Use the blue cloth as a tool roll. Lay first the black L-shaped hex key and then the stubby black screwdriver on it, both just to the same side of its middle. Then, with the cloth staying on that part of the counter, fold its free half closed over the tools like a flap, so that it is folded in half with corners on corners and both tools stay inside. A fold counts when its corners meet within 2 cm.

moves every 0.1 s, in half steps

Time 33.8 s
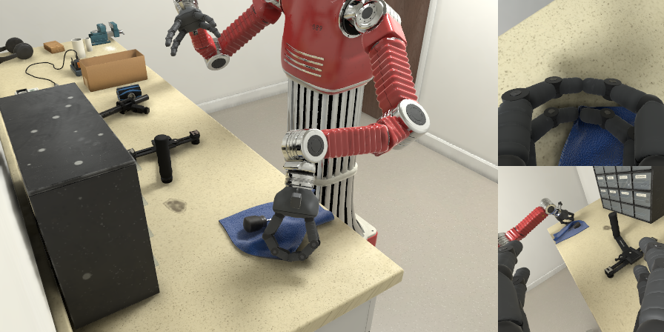C532 R453600593519526405406533490126t518426647i518574647m482574647r482426647e459647699 L514664423484580442402495520000t518507632i518495633m482490632r482506631e589630504

L477474516e493482492
L477464516t500493498
L485476514t500495496i500509494m500506497r500493497
Lt500491492i500516489m500513493r500486493
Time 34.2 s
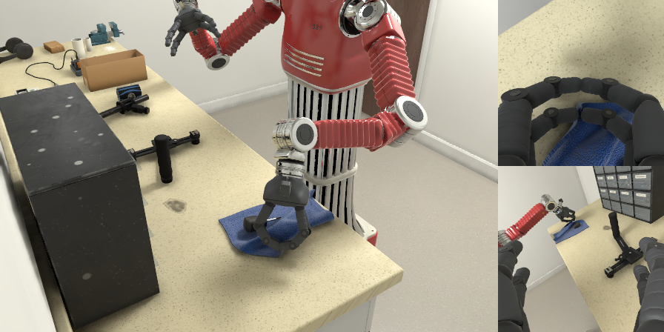C532 R453600593519526405406533490126t518426647i518574647m482574647r482426647e460647699 L510659426484580442402495520000t518505633i518494633m482491630r482508630e587627503

Lt500487488i500523482m500518488r500480487
Lt500486488i500524482m500519487r500480486
Li500523482
L499494503500502500500
L487482517500514496500
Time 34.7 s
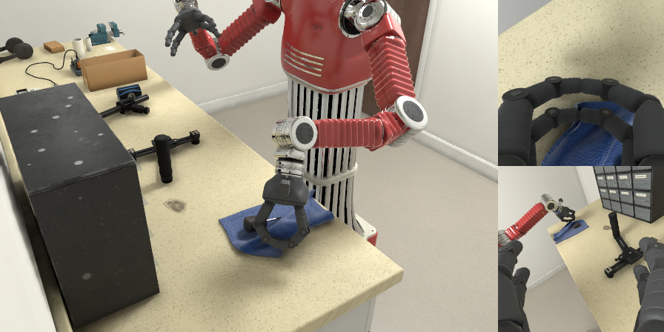C532 R453600593519526405406533490126t518426647i518574647m482574647r482426647e460647699 L509658426484580442402496522000t518505631i518495632m482491630r482505630e588627503

L472470532498528492500i500523483
L466464541497534490500t500486490
L462462543496536489500
L463464540496536489500
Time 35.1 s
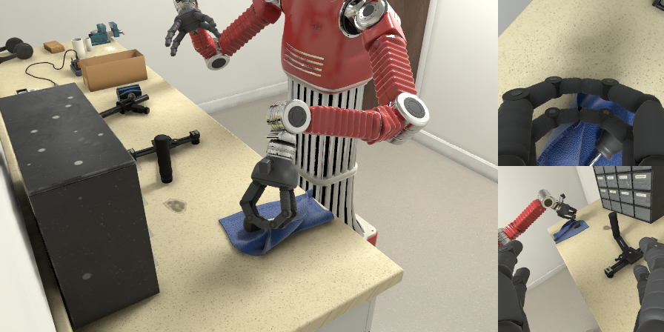C532 R453600593519526405406533490126t518426647i518574647m482574647r482426647e460647699 L502652434477580444409503542000t518505631i518495632m482492630r482505630e588624501

L460468539494536490500
L457474541495536491500
L453482543492536491500
L453496543492534491500
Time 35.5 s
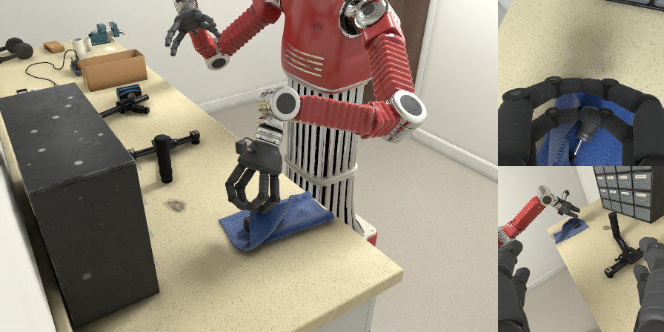C532 R453600593519526405406533490126t518426647i518574647m482574647r482426647e460647699 L492647443468579448426513566000t518505631i518495632m482492630r482506630e586623501

L453510543493536492500
L454520541492536493500e488516507
L459528538492534493500
L462534534492532493500
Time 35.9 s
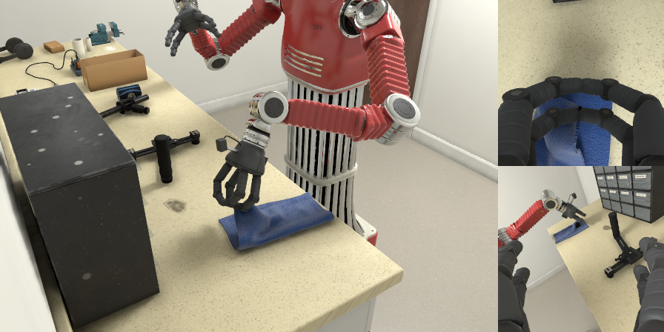C532 R453600593519526405406533490126t518426647i518574647m482574647r482426647e459647699 L482652452459578453446521581000t518505631i518495632m482492630r482505630e583625502

L466538529493528495500
L473540521495518499500
L480534509
L489520504
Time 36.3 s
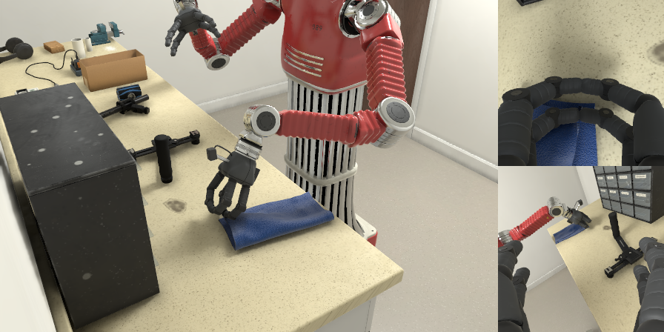C532 R453600593519526405406533490126t518426647i518574647m482574647r482426647e459647699 L476661455456577455455525586000t518505631i518495632m482492630r482505630e581628503

hold
hold
hold
L500498507505500504500t500489491i500519485m500516489r500484488
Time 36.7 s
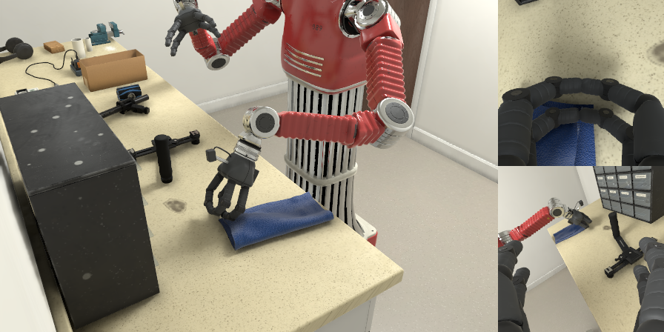C532 R453600593519526405406533490126t518426647i518574647m482574647r482426647e459647699 L476661455455577455455524586000t518505631i518495632m482492630r482505630e580628504

L495502512511500507500t500501497i500505493m500504496r500497495
L495502515512500509500t500513500i500487498m500490500r500513499
L495502515512500509500t500518501i500480500m500484501r500518500
L495500515510500508500m500482502r500519501
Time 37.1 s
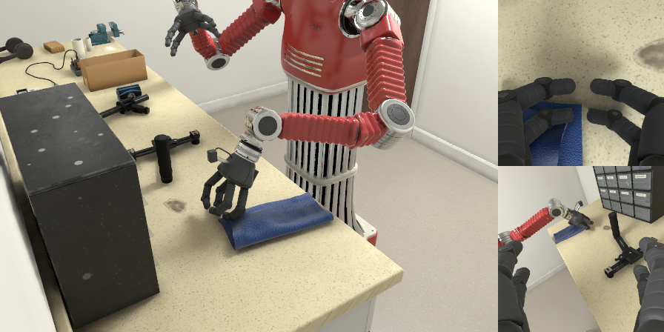C532 R453600593519526405406533490126t518426647i518574647m482574647r482426647e459647699 L474662459450578462454513588021t518520631i518483630m482482630r482518630e581629504

L495498515510500508500t500508500m500490501r500510501
L493496516512502509500i500496500m500497500
L495494515512502509500
L497480511m500501500
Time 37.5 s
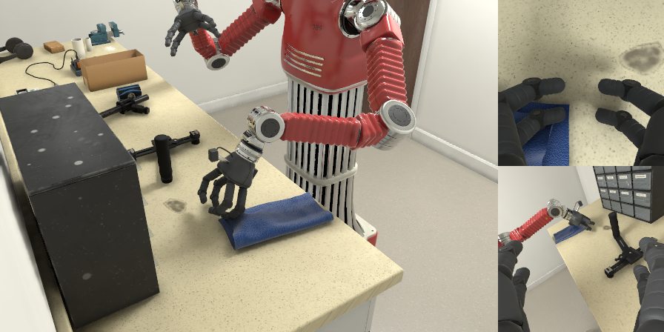C532 R453600593519526405406533490126t518426647i518574647m482574647r482426647e459647699 L473662462446578468454504589032t518524631i518476631m482475630r482524630e582630504

L501458506
L513438506
L533428509502500499500e521478488
L560434511505500497500
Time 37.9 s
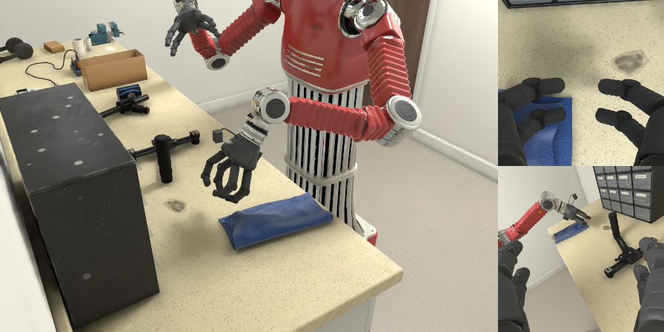C532 R453600593519526405406533490126t518426647i518574647m482574647r482426647e459647699 L477649463446578469454503589032t518524631i518476631m482476630r482524630e584627502

L580444511504500495500
L591454514506500494500
L593460517506500494500
L594462522506500494500
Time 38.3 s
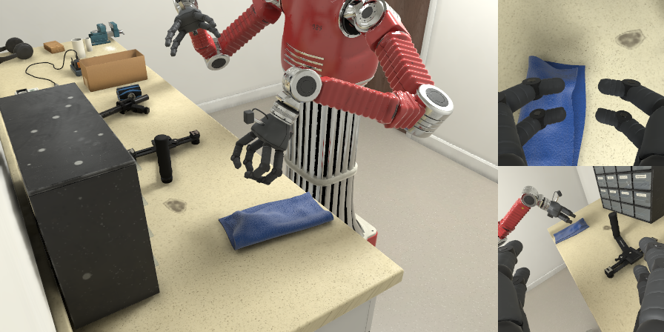C532 R453600593519526405406533490126t518426647i518574647m482574647r482426647e459647699 L496640467449581471454502589032t518524631i518476631m482476630r482524630e600619500

L594462526506500494500
L593460532506500494500
L587462535506500494500e589410510
L567470531504500495500e574402512
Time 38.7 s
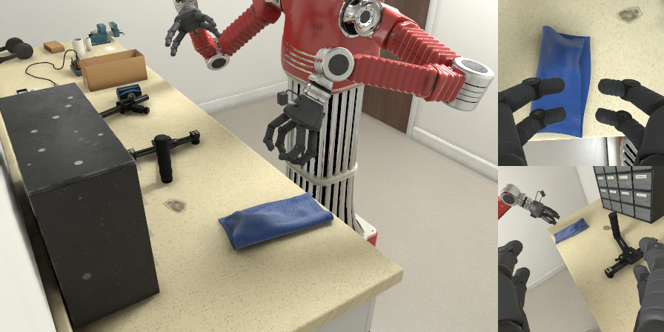C532 R453600593519526405406533490126t518426647i518574647m482574647r482426647e460647699 L514632473452584474454501589032t518524631i518476631m482476630r482524630e620603501

L546478524502502496500e553376511
L534482519502502496500e538356517
L527484514503500498500e525382520
L518488508
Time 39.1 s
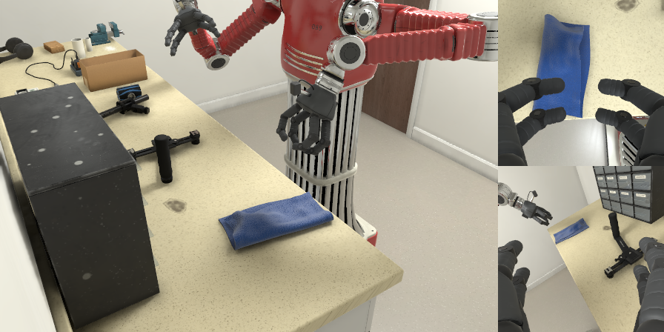C532 R453600593519526405406533490126t518426647i518574647m482574647r482426647e459646699 L520629476453585475454501589032t518524631i518476631m482476630r482524630e629576504

hold
hold
hold
hold
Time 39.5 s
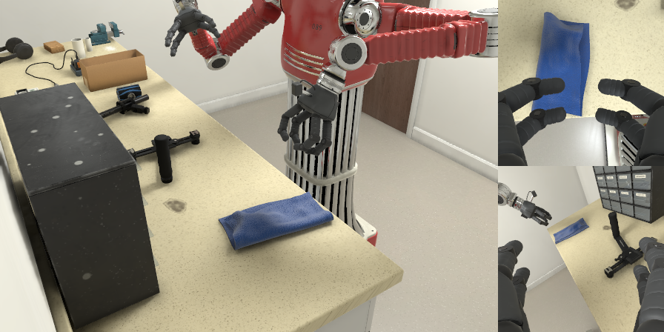C532 R453600593519526405406533490126t518426647i518574647m482574647r482426647e460646699 L521629477453585476454500589032t518524631i518476631m482476630r482524630e630574505

L486506492497504502500t500499500i500501500m500501500r500499500
L469514483494506501500t500495500i500505500m500504500r500496500
L465520479494506501500r500495500e463644480
L456526472492508502500t500499499i500502499m500502499r500498499e451624487
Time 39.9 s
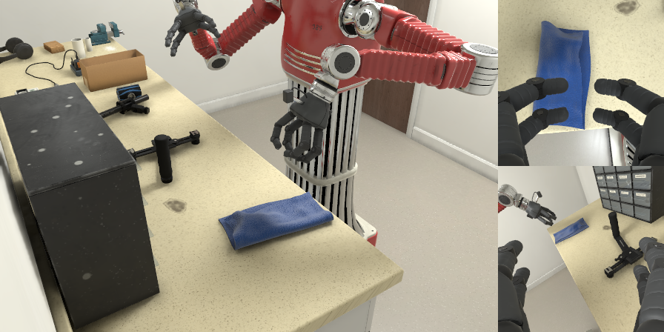C532 R453600592519526405406533491126t518426647i518574647m482574647r482426647e460647699 L515633473451583475458503591024t518520631i518480631m482479630r482521630e625594502

L437530467489514504500t500496498i500508496m500508497r500492497e432612491
L422540465487516505500t500499500i500501500m500501500r500499500
L416544459485516506500t500498499i500505499m500505499r500495499
L419544460485516506500t500501501i500497502m500497502r500502502
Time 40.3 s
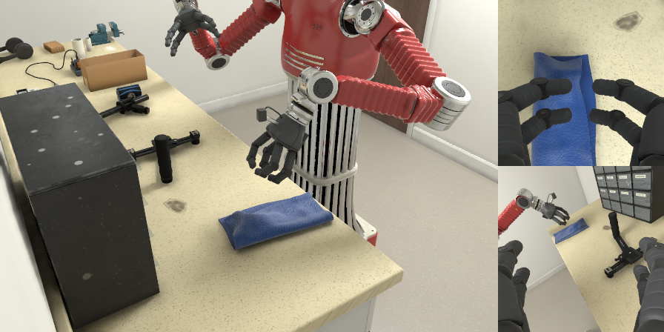C532 R453600592519526405406533491126t518426647i518574647m482574647r482426647e460646699 L498642465445579474469510594018t518518629i518484629m482483629r482517629e610614500

L420544461486516508500
L425544463486516508500m500497501
L430548467486514508500
L445546477488512507500
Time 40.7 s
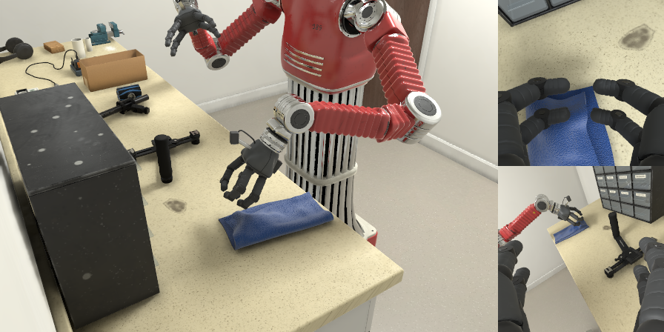C532 R453600593519526405406533491126t518426647i518574647m482574647r482426647e460646699 L482652458438574474479517596022t518519630i518481630m482480630r482519630e595624502

L463546489491510508500
L483540494492508507500
L496536500495506503500
L501524502497504502500
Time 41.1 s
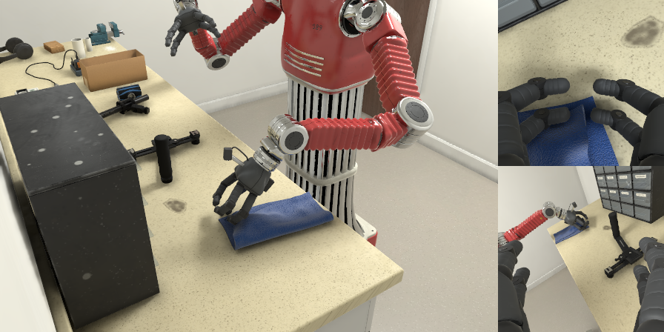C532 R453600593519526405406533490126t518426647i518574647m482574647r482426647e460646699 L478661457435571474484520597022t518519630i518481631m482480630r482519630e592628503

hold
hold
L502496499
hold
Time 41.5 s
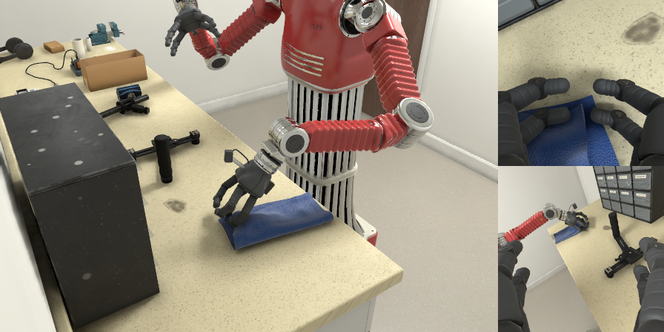C532 R453600593519526405406533490126t518426647i518574647m482574647r482426647e460646699 L478662456434571474484521597022t518519630i518481631m482480630r482519630e592629504

Lt500495500i500503500m500503500r500497500
L503496498t500494500i500505500m500505500r500495500
L504496495i500505500
L505496493t500497500i500505500m500505500r500495500
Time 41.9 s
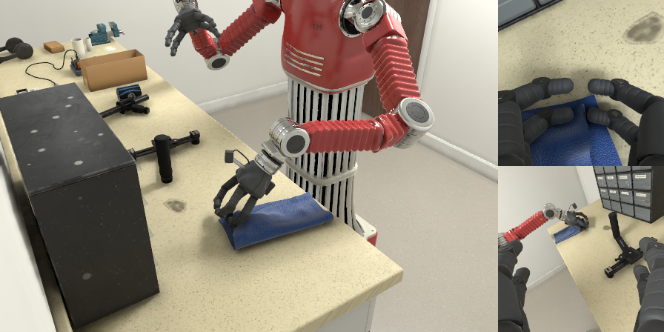C532 R453600593519526405406533490126t518426647i518574647m482574647r482426647e460646699 L478661456434571474484521597013t518514630i518485631m482484630r482515630e592629504

L503498494t500498500i500505500m500505500r500495500
L504498495t500497500i500505500m500505500r500495500
L504496495t500497500i500505500m500505500r500495500
L506496494t500496500i500505500m500505500r500495500
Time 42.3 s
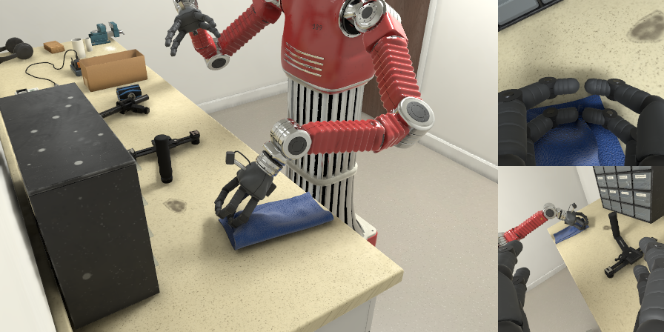C532 R453600593519526405406533490126t518426647i518574647m482574647r482426647e460646699 L479661454434571474484521597003t518510631i518491631m482490631r482509631e592628503

Lt500496500i500505500m500505500r500495500
Lt500496500i500505500m500505500r500495500
L501490502t500496500i500505500m500506499r500494499
L501474502t500495500i500506500m500502499r500498499
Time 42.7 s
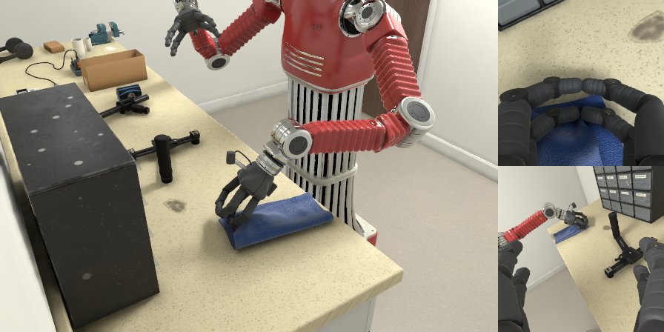C532 R453600593519526405406533490126t518426647i518574647m482574647r482426647e460646699 L479660454434571474484521597000t518507632i518494632m482491633r482508633e593628503

L502470499t500495499i500506499
L502482499t500494499r500498498
Lt500497497i500506496m500506497r500494497
Lt500492494i500513491m500513493r500487493
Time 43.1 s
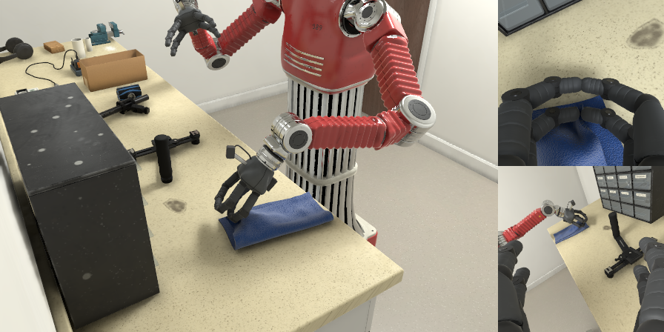C532 R453600593519526405406533490126t518426647i518574647m482574647r482426647e460646699 L479657454434571474484521597000t518506633i518494633m482492632r482508632e593627503

Lt500488490i500520485m500519487r500481487
Lt500485488i500523481m500523483r500477483
Li500523482m500522484
Lr500478484
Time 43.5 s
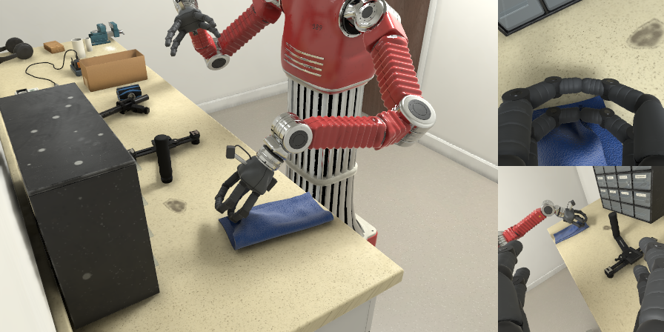C532 R453600593519526405406533490126t518426647i518574647m482574647r482426647e460646699 L480657454434571474484521597000t518505632i518495632m482493631r482507631e593627503

hold
hold
hold
hold
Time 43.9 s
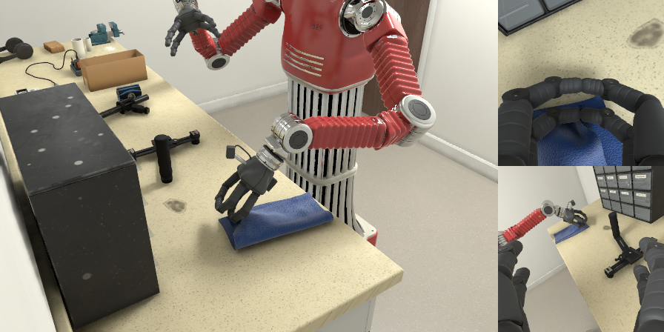C532 R453600593519526405406533490126t518426647i518574647m482574647r482426647e460646699 L480657454434571474484521597000t518505632i518495632m482493631r482507631e593627503

hold
hold
hold
hold
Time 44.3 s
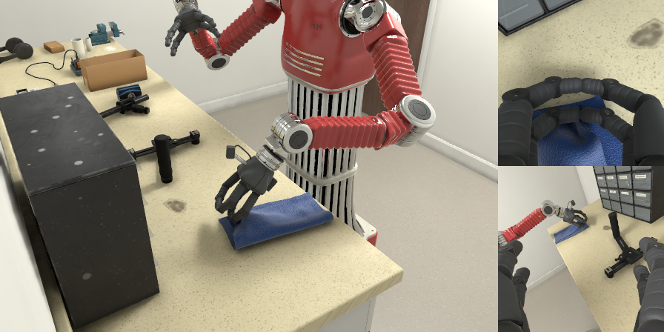C532 R453600593519526405406533490126t518426647i518574647m482574647r482426647e460646699 L480657454434571474484521597000t518505632i518495632m482493631r482507631e593627503

hold
hold
hold
hold
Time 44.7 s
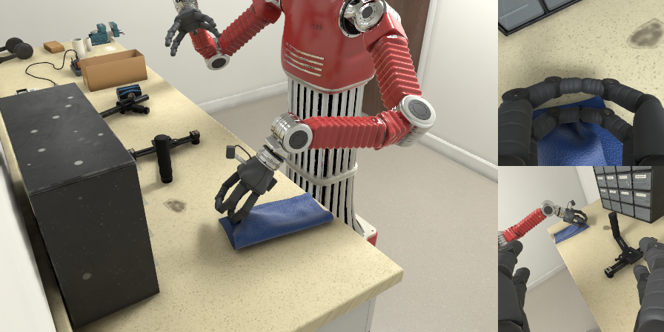C532 R453600593519526405406533490126t518426647i518574647m482574647r482426647e460646699 L480657454434571474484521597000t518505632i518495632m482493631r482507631e593627503

hold
hold
hold
hold
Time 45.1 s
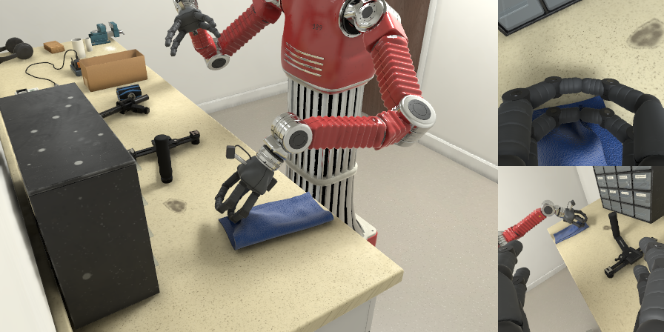C532 R453600593519526405406533490126t518426647i518574647m482574647r482426647e460646699 L480657454434571474484521597000t518505632i518495632m482493631r482507631e593627503

hold
hold
hold
hold
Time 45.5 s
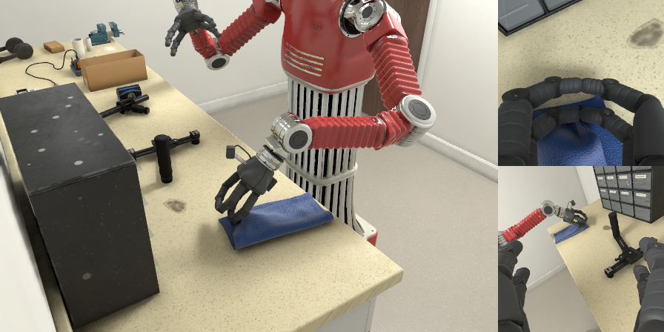C532 R453600593519526405406533490126t518426647i518574647m482574647r482426647e460646699 L480657454434571474484521597000t518505632i518495632m482493631r482507631e593627503

hold
hold
hold
hold
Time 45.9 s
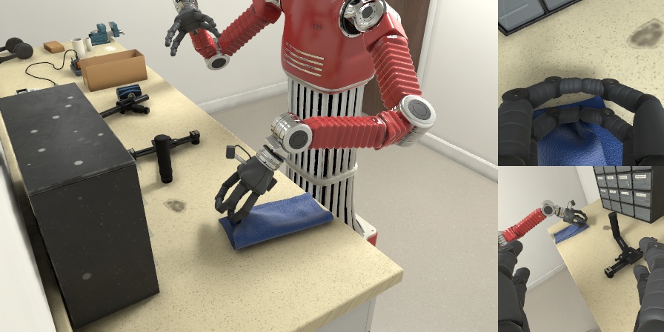C532 R453600593519526405406533490126t518426647i518574647m482574647r482426647e460646699 L480657454434571474484521597000t518505632i518495632m482493631r482507631e593627503

hold
hold
hold
hold
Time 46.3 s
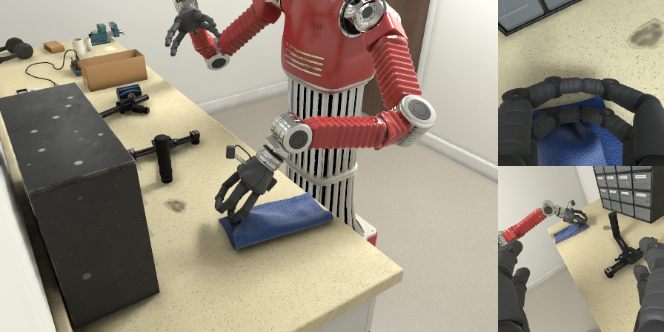C532 R453600593519526405406533490126t518426647i518574647m482574647r482426647e460646699 L480657454434571474484521597000t518505632i518495632m482493631r482507631e593627503

hold
hold
hold
hold
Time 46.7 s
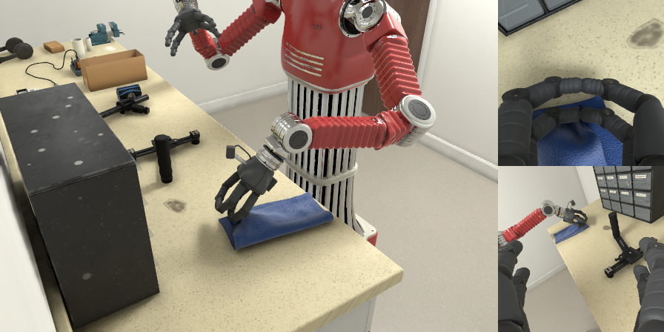C532 R453600593519526405406533490126t518426647i518574647m482574647r482426647e460646699 L480657454434571474484521597000t518505632i518495632m482493631r482507631e593627503

hold
hold
hold
hold
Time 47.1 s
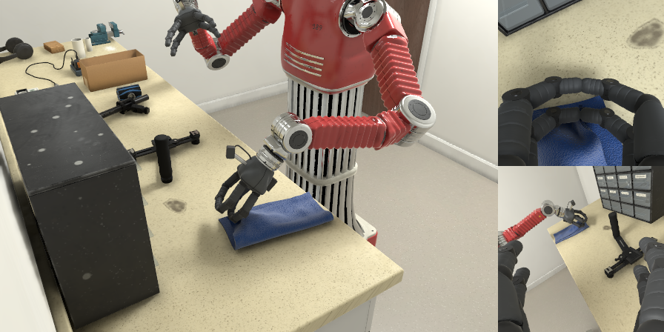C532 R453600593519526405406533490126t518426647i518574647m482574647r482426647e460646699 L480657454434571474484521597000t518505632i518495632m482493631r482507631e593627503

hold
hold
hold
hold
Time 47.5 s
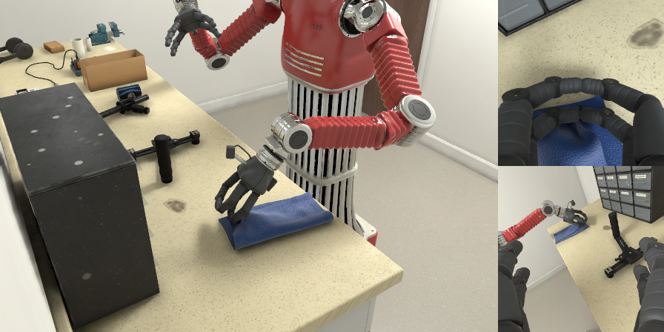C532 R453600593519526405406533490126t518426647i518574647m482574647r482426647e460646699 L480657454434571474484521597000t518505632i518495632m482493631r482507631e593627503

hold
hold
hold
hold
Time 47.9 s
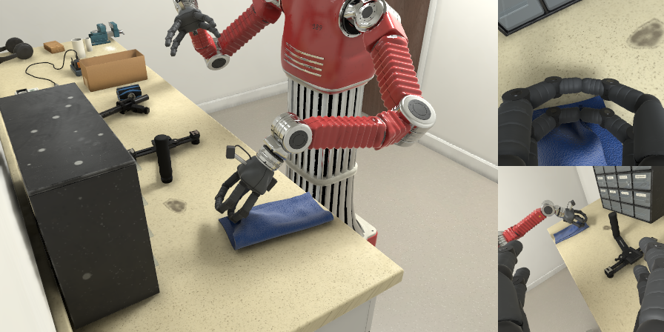C532 R453600593519526405406533490126t518426647i518574647m482574647r482426647e460646699 L480657454434571474484521597000t518505632i518495632m482493631r482507631e593627503

hold
hold
hold
hold
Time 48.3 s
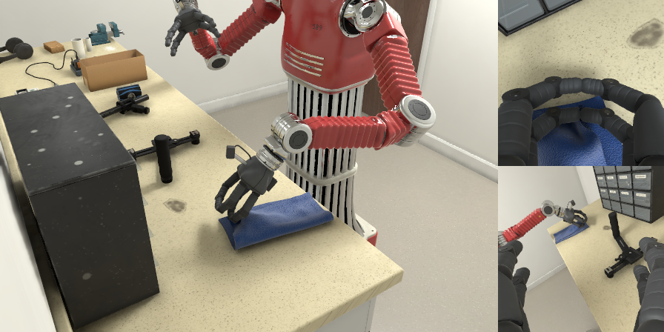C532 R453600593519526405406533490126t518426647i518574647m482574647r482426647e460646699 L479657454434571474484521597000t518505632i518495632m482493631r482507631e593627503

hold
hold
hold
hold
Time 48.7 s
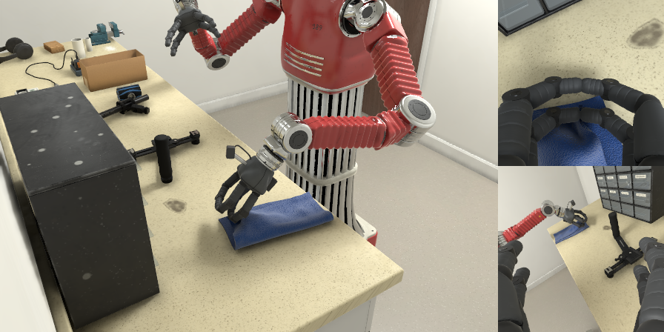C532 R453600593519526405406533490126t518426647i518574647m482574647r482426647e460646699 L479657454434571474484521597000t518505632i518495632m482493631r482507631e593627503

hold
hold
hold
hold
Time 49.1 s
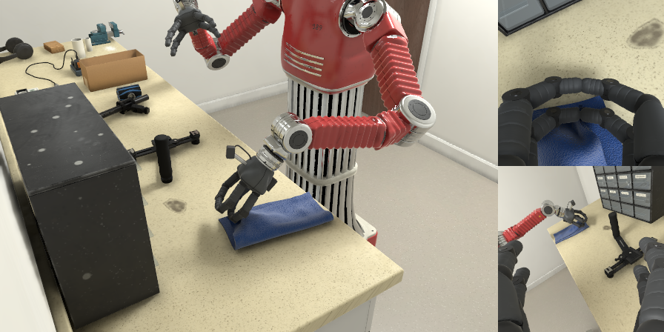C532 R453600593519526405406533490126t518426647i518574647m482574647r482426647e460646699 L479657454434571474484521597000t518505632i518495632m482493631r482507631e593627503

L486496513500486500500
L473496521500474500500
L474506522498472501500e471530514
L488516512498474501500
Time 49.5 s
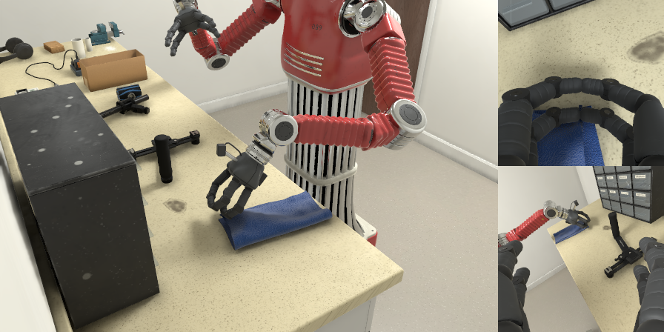C532 R453600593519526405406533490126t518426647i518574647m482574647r482426647e460647699 L475659457439570463469521593000t518505632i518495632m482493631r482507631e588630504

L499514505
L499504503500494500500
hold
hold
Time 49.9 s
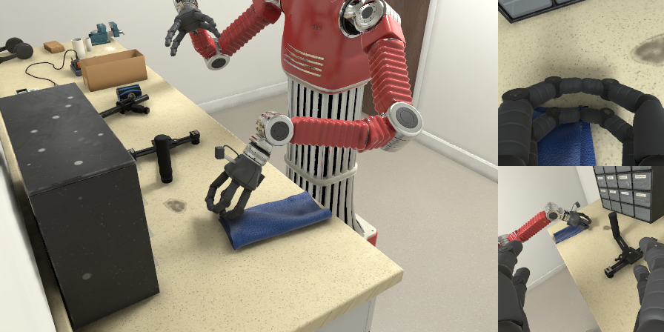C532 R453600593519526405406533490126t518426647i518574647m482574647r482426647e459647699 L475660457441570460464521591000t518505632i518495632m482493631r482507631e587632505

hold
hold
hold
hold
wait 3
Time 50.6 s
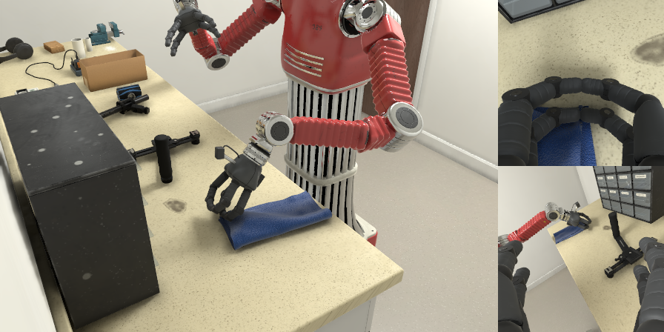C532 R453600593519526405406533490126t518426647i518574647m482574647r482426647e459647699 L475660457441570460464521591000t518505632i518495632m482493631r482507631e587632505

hold
hold
hold
hold
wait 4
